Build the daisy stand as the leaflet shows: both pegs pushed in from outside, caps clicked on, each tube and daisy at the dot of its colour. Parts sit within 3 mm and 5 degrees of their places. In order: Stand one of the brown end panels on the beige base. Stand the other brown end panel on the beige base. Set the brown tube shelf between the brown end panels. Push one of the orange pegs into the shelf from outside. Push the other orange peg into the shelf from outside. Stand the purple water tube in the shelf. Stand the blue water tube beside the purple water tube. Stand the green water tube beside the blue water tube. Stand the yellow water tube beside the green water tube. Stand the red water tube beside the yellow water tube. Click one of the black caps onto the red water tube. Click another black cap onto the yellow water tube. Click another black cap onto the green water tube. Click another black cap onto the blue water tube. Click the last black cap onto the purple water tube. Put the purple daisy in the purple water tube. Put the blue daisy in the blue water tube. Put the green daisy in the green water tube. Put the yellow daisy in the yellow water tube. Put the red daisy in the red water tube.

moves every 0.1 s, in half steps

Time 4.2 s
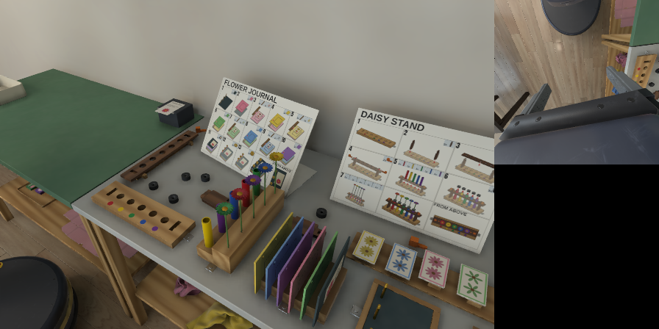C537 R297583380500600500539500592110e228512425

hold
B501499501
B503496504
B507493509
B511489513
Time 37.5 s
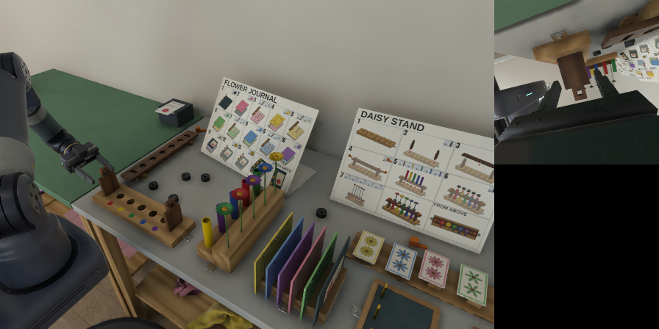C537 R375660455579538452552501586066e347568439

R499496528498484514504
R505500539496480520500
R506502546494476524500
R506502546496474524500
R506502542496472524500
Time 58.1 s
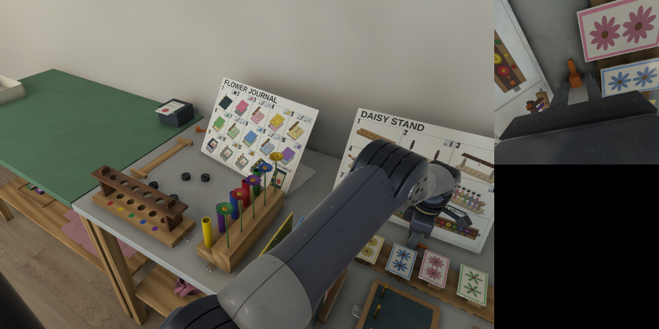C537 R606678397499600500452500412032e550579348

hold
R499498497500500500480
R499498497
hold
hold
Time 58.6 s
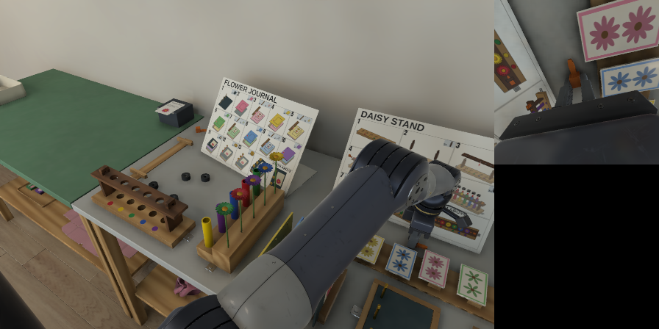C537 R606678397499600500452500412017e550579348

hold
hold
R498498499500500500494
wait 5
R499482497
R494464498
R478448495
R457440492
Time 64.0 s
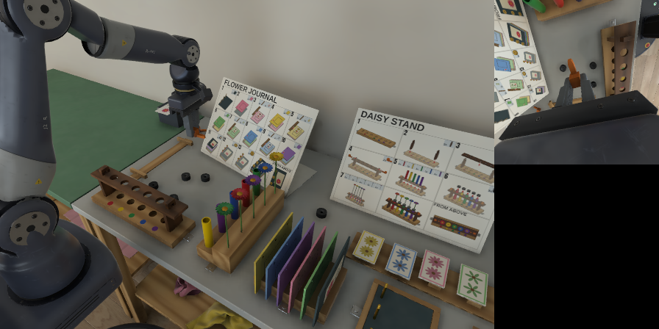C537 R452618450500600500451500413017e408521389

B500554499
B500549499
B500543500
B500536500
B500529500
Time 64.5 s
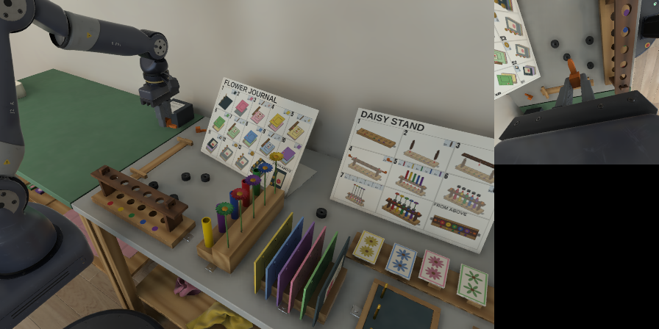C537 R431618464500600500451500413017e387521403

B500523500
B500516500
B500509500
hold
hold
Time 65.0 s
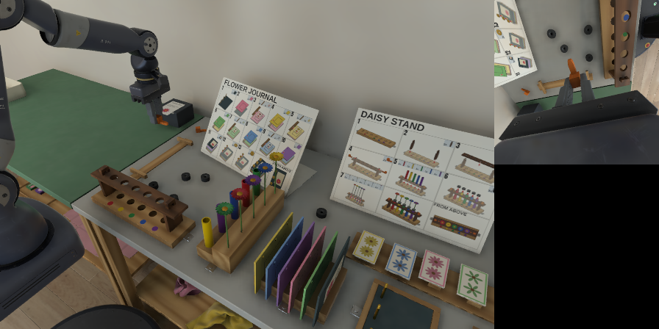C537 R425618468500600500451500413017e380521407

hold
hold
hold
R486506496
R471514492
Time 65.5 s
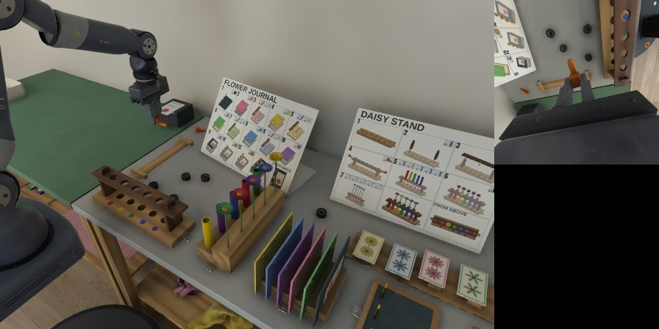C537 R423619468500600500451500413017e380521407

R453522488500502500500
R438528488
R426536485
R416542483502502501500
R411544483
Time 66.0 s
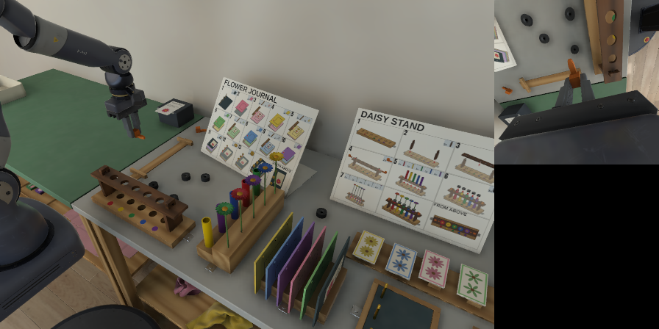C537 R404629464500600500450500414017e373519405

R413542484499502502500
R412544481499504502500
R414544482
R412542481
R416542483501502503500
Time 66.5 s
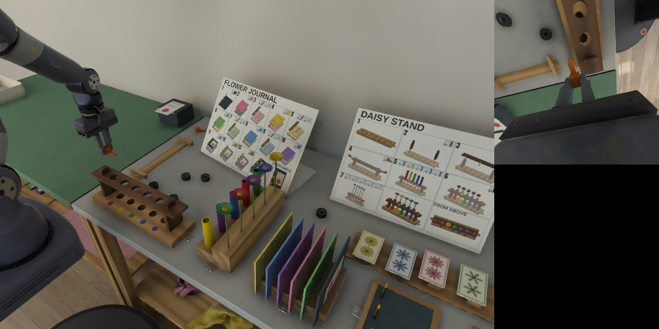C537 R379641459500600500448500415017e366518406

R428540486
R444536489499502502500
R465534491
R486528496
R498516499
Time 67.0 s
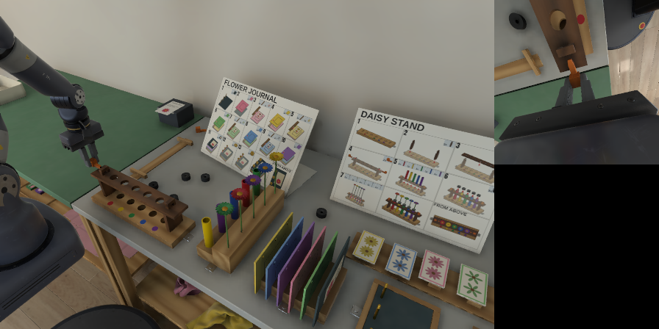C537 R369650457499600500447499415017e363520412

R501504498
hold
hold
hold
hold
hold
R503500499
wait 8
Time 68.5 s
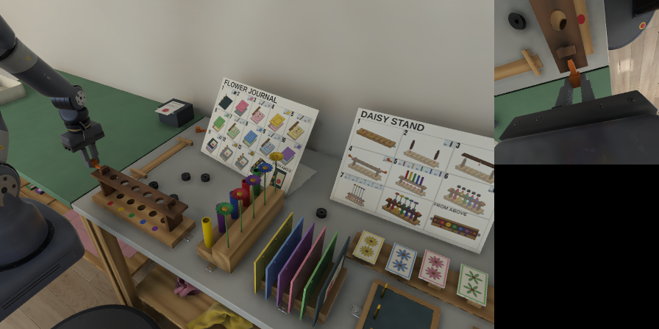C537 R369650457499600500447499415017e363521413

R507506494502500501500
R514512493503502503500
R517510490503502503500
R516504487
R510500491
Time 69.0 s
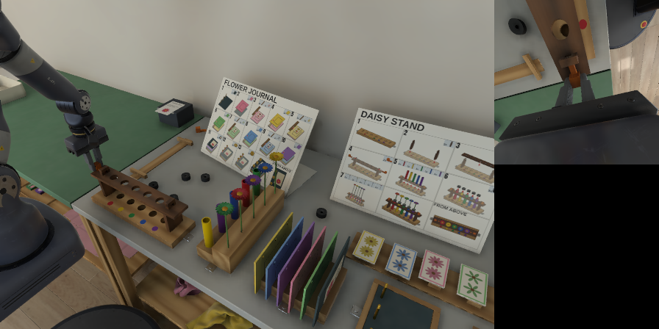C537 R372653456497600501446500416017e365521413

hold
R501498498
hold
hold
hold
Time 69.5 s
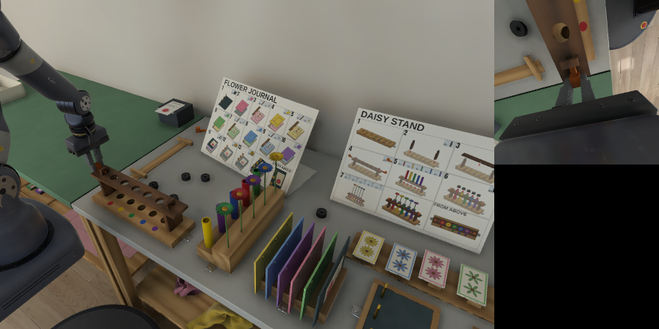C537 R373652455497600502446500416017e365521413

hold
hold
hold
R501500498500500500510
R501500498500500500508
hold
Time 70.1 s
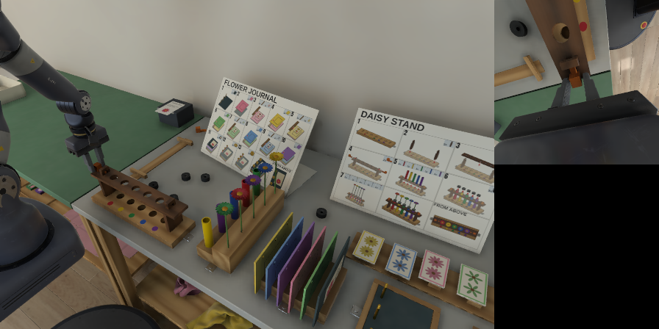C537 R373653455497600501446500416026e365521413

hold
R500498500
R491498505
R482500512
R479500513
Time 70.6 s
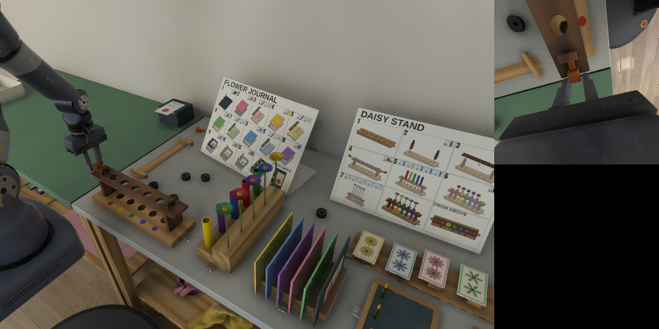C537 R371652457497600501446500416025e364521414

R483500510
R489498504
hold
hold
R503500499500500500482
hold
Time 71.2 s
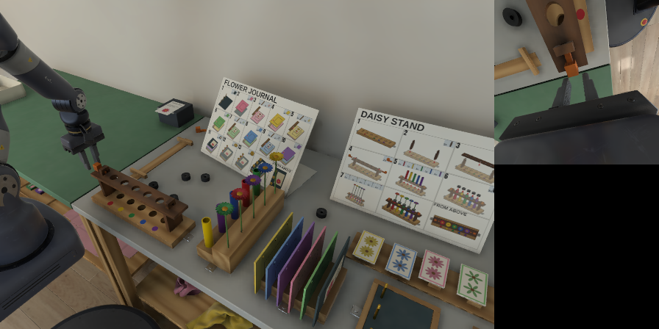C537 R368652458497600501446500416024e363521414

hold
hold
hold
hold
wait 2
R513498490
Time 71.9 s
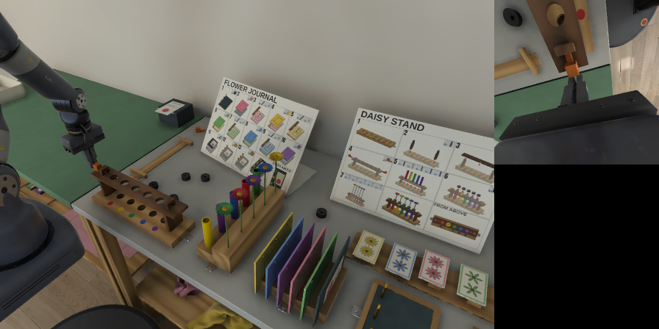C537 R368652458497600501446500416004e363521414

R522498484
R523500482
R519500486
R512498492
hold
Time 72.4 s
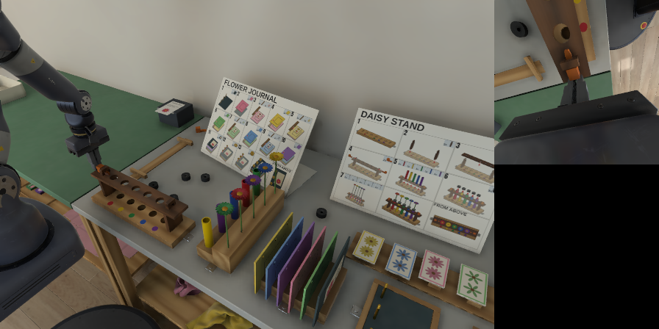C537 R373652455497600501446500416004e366521413

R501500498
hold
hold
hold
R495484502
R491470507
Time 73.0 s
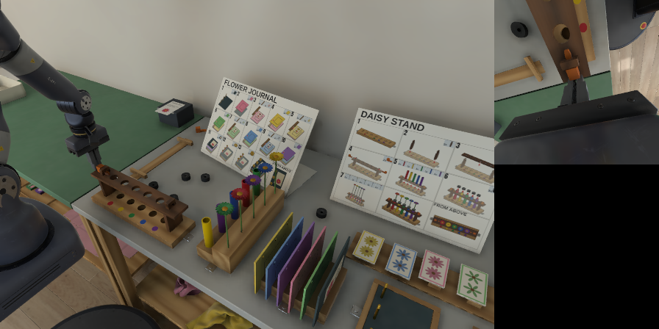C537 R373651455497600501446500416004e365520412

R495468511502502501500
R503476519504506502500
R518488534506512502500
R533500549507520503532
R548508565509526504500
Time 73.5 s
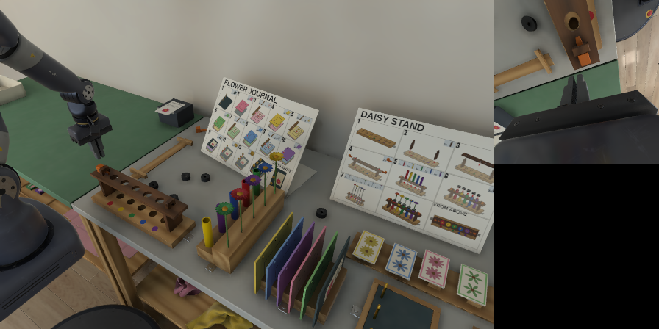C537 R375646463496600506438502421009e366520411

R555508579512530503500
R557508584514532504500
R559510585515534505500
R562510584516534503500
R561508585514534502500
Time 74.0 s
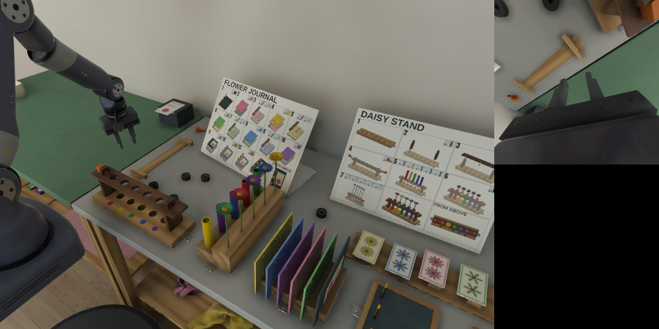C537 R391649486496598519417507444036e375528423

R561508585514534504500
R560508583514532504500
R560508583515532505500
R559508585516534503500
R562508584514534502500
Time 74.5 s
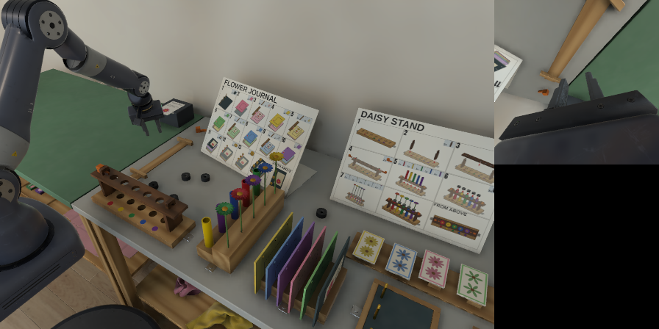C537 R408652510500595532404509474036e383539434

R560508583514530504500
R562508584512528503500
R564508584512526503500
R562512584512526503500
R561514581514530504500
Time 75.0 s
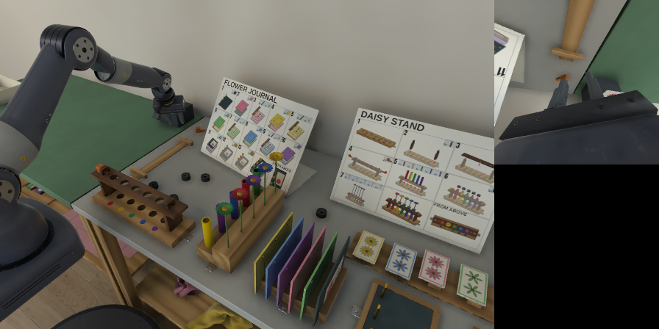C537 R425655534507591541400507502036e390556445

R552514571514530502500
R543512558513530501500
R530510541510526502500
R519510526510520502500
R513508516508514501500
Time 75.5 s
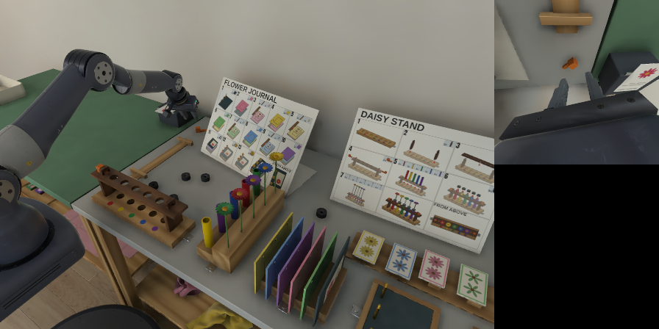C537 R435659548515587546403503526036e394572452

R513510516506510501500
R514518517504510500500
R516524518504512500500
R511526514
R506524507502502501500
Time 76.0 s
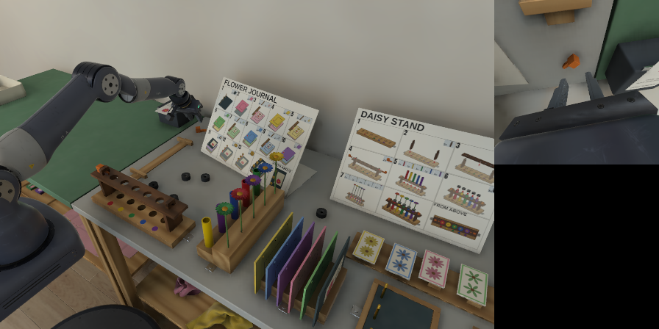C537 R439665554520585549407501536036e395581454

R502516501
hold
hold
hold
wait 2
R500496496
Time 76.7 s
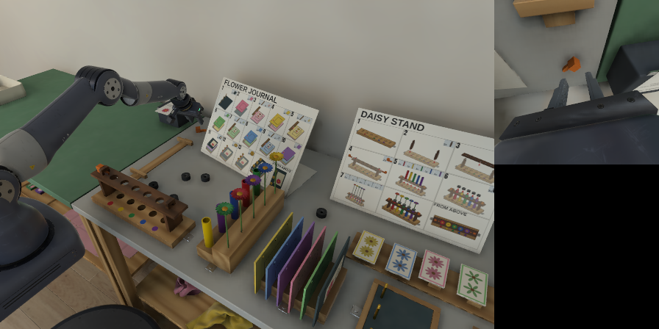C537 R439667554519585549407500536036e395583455

hold
hold
hold
R499510497
R499520497502498501500
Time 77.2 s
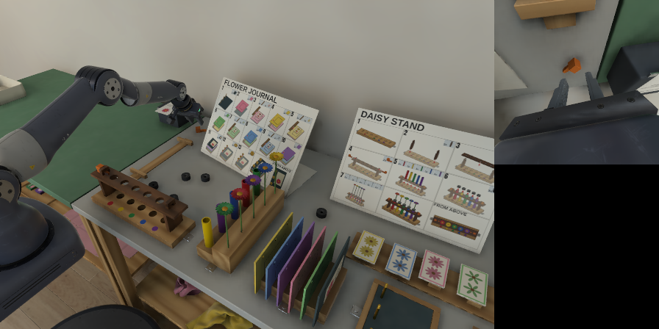C537 R439668554519585549407500536036e395583455

R500526500
R501524498
R501522498
R501518498
R501510498
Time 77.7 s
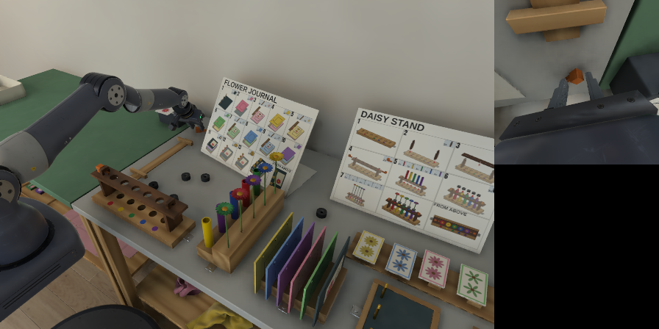C537 R439675554519585550407500536036e396588456

hold
R499498497
R499498497500500500476
hold
hold
hold
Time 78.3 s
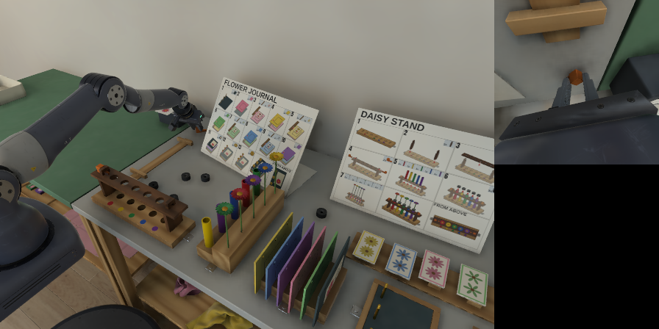C537 R439675554519585550407500536025e396588456

hold
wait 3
R499482497
R499468497
R498468495500496500500
R495480491500492500500
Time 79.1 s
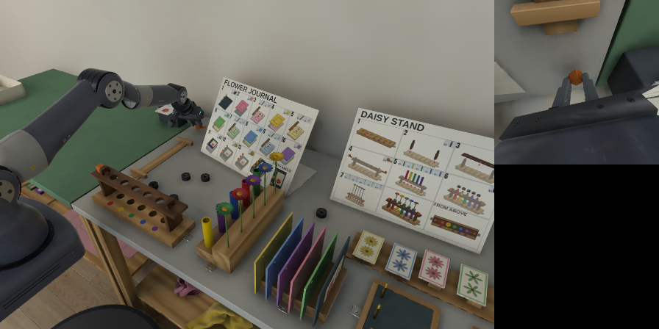C537 R439671554519585550406500535024e395584455

R491486490500486500500
R488490488500480500500
R483494484500472500500
R478494480500466500500
R479496478502466501500
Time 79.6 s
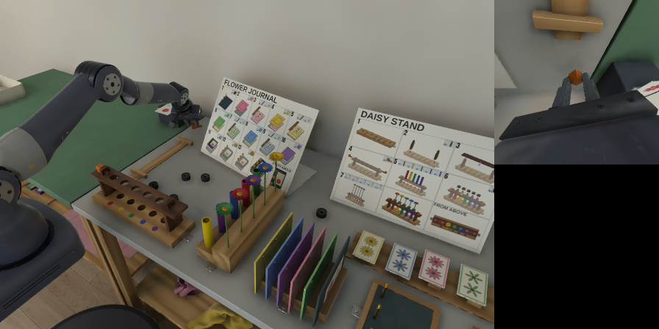C537 R435668550507585553401500513024e397579453

R484498482502470501500
R488502488500476500500
R491504492500484500500
R495512491500492500500
R497520492
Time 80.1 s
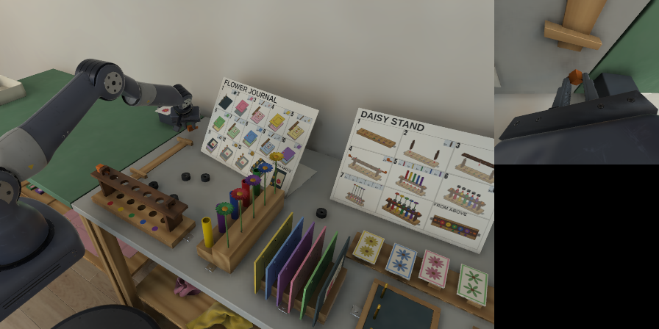C537 R432670547497584554400500494024e399578451

R498514495
hold
R499496497
hold
hold
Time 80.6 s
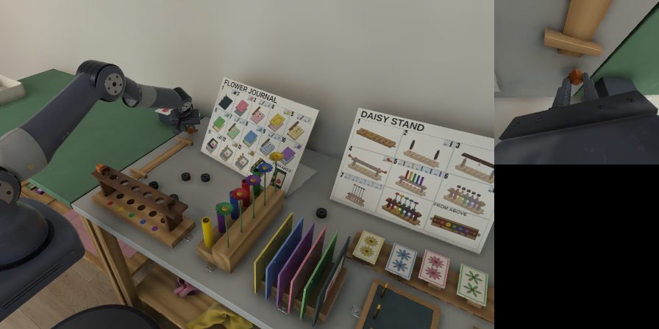C537 R431672547497584553400500494024e399578451

hold
R501498498
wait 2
R501504498
R501510498
R499514497
R499512497
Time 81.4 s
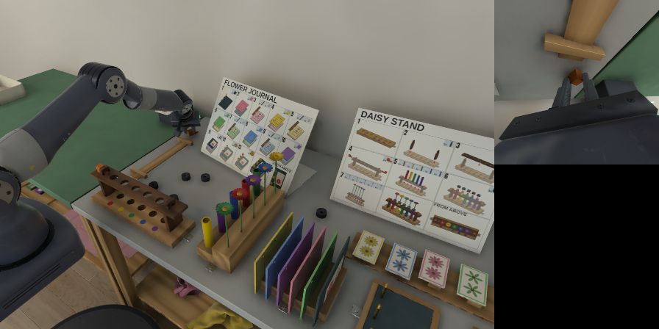C537 R431674547497584553400500494024e399580452

hold
R501500498
hold
hold
R499500497500500500510
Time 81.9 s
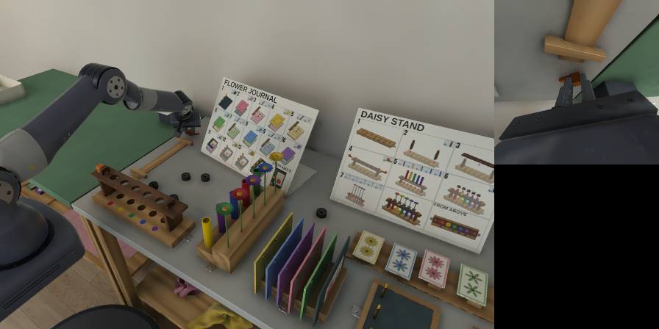C537 R431675547497584554400500494018e399581452

hold
hold
hold
R501494498
R501480498
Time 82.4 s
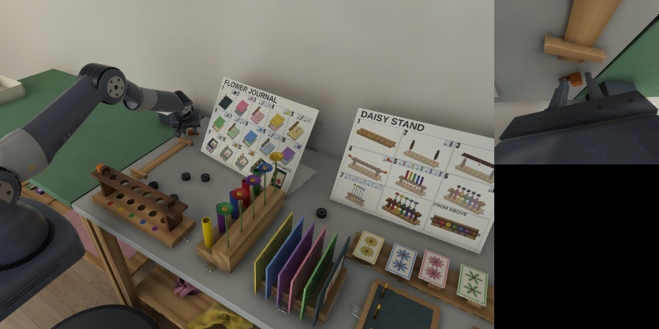C537 R431675547497585553400500494034e399581452

R501466498
R498460499500498500500
R498464499499496497500
R499478497496490494500
R499490497496484489497
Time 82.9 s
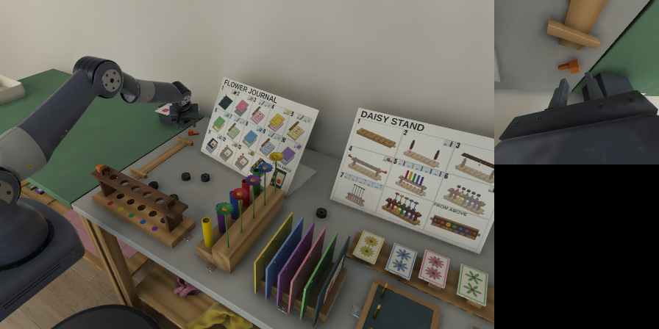C537 R431667547497586552401503489034e398576451

R499494497493476486500
R500492496490472483500
R500492496491470481500
R500492496491470481500
R500494496491470481500
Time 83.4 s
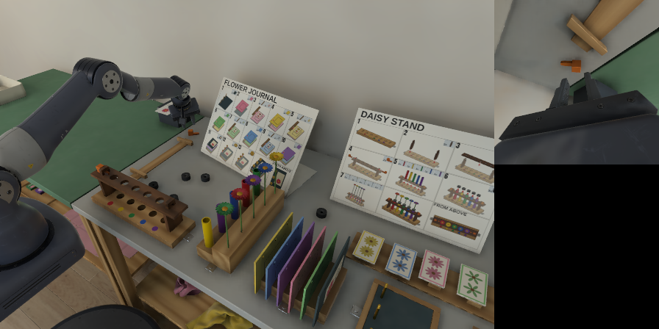C537 R431665546499590544409517462031e397577452

R499494497491470481500
R499492497491470481500
R500490496490470483500
R502490496490468483500
R502490496491470481500
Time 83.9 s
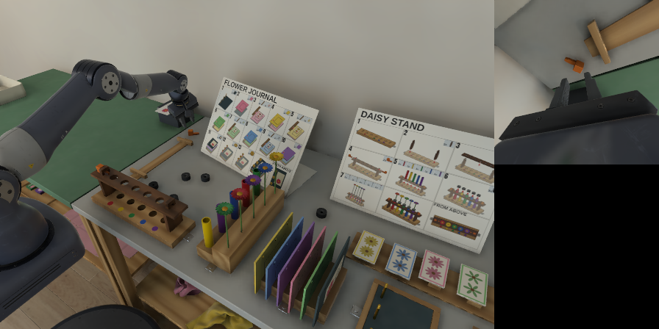C537 R431664546503593536429527435031e396578453

R499490497491470481500
R499490497491470481500
R502492496491470481500
R501492498491470481500
R499494497491470481500
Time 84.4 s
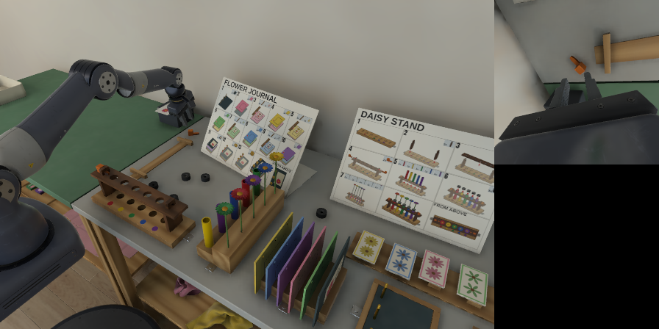C537 R431662546511595529456531416031e393579455

R499496497491470481500
R501494498491470481500
R501496498491470481500
R501498498491468481500
R498498499491470481500
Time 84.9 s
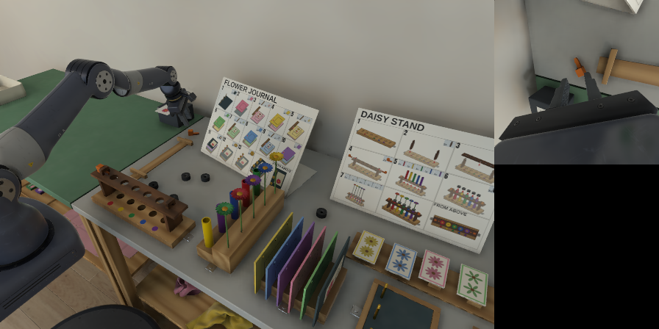C537 R431661546521594526489528405031e390579456

R498500499490470483500
R501502498490470483500
R501504498491470481500
R498502499491470481500
R500502500493470482500
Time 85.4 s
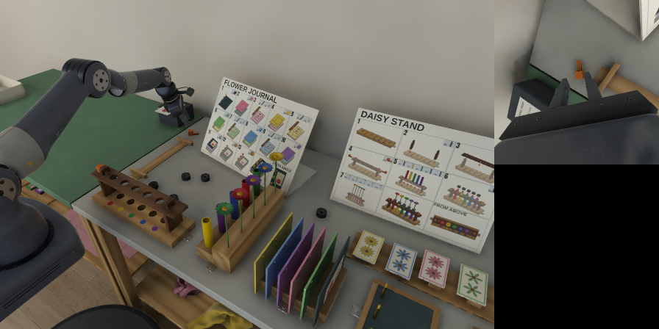C537 R431662546530592525521519404031e387578457

R503504499493470482500
R501504498491470481500
R501502498491470481500
R501502498492472483500
R501502498493476486500
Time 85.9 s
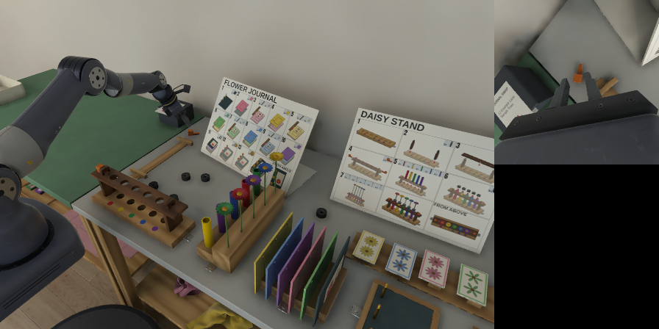C537 R431664546538588527549505413031e385577457

R501504498494482489500
R500506500497490492500
R501518498499496497500
R499524497
R501516498
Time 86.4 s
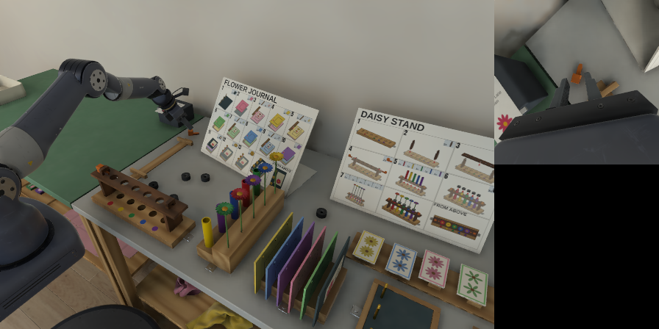C537 R431668546540587528555501417031e384579458

R501504498501500498500
hold
hold
R499496497503504503500
R499496497503510508500
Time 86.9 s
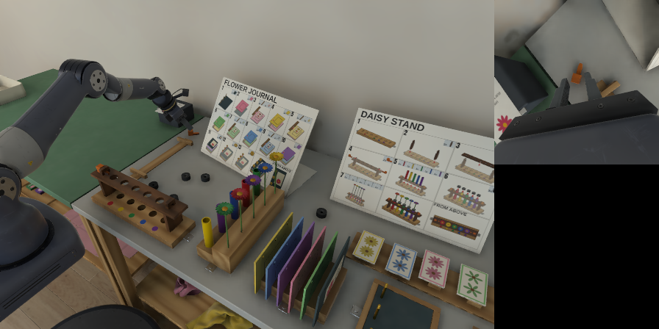C537 R431668547540587528554502416031e384579458

R502496496504518511500
R502498496507522514500
R499496497508526517500
R499496497509530519500
R499496497509530519500
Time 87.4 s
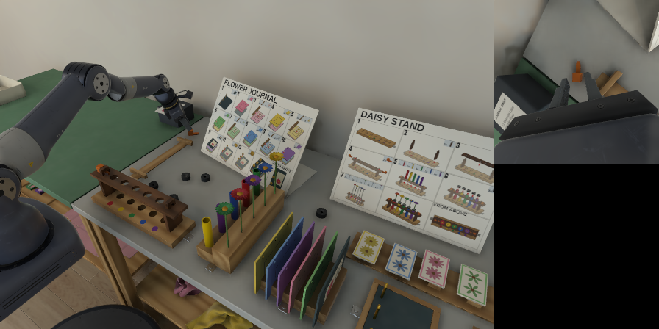C537 R431668546533591525531515406031e386581458

R499496497509530519500
R499494497509530519500
R502494496509530519500
R501496498509530519500
R499496497509530519500
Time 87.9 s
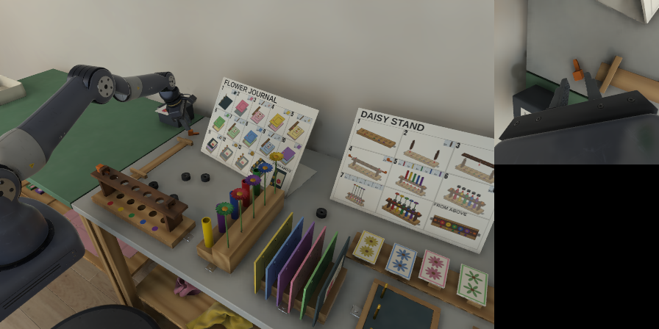C537 R431667546523594524499525403031e389583457

R499496497509530519500
R501494498510528517500
R501496498509530519500
R498494499509530519500
R498496499509530519500
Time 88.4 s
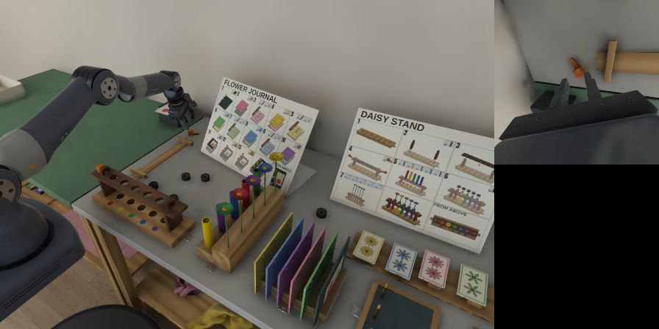C537 R431667546514595527470530410031e392583456

R498494499509530519500
R501494498509530519500
R501494498509530519500
R500496500509530519500
R498496499510530517500
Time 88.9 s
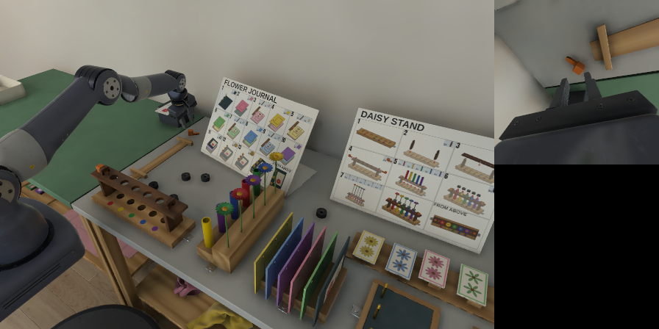C537 R431666547505594533437528427031e394583455

R498494499510530517500
R500494500511528520500
R502494501511530520500
R501494498509530519500
R498496499509528519500
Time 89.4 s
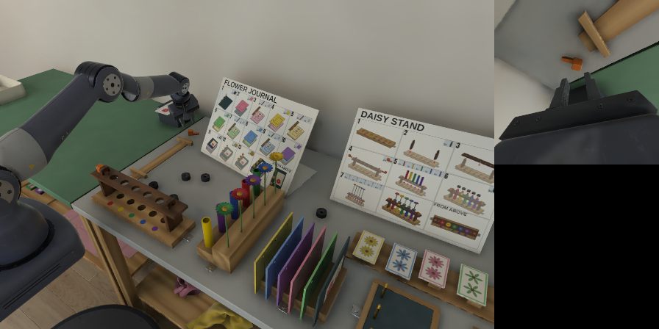C537 R430665547498591541415520451031e396580453

R500496500509530519500
R500496500509530519500
R502496501509530519500
R502496501509528519500
R500496500508528517500
